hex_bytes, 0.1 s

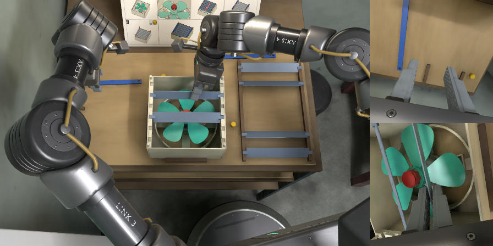R 40 913 385, -24 89 -39, 1 41 91, 6. L -214 848 396, 0 100 0, 1 0 -100, 37. Base. Camera 1045, 1 95 31, 100 -1 0

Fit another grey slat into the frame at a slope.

800800800800800800E47800800800800800800AAE800800800
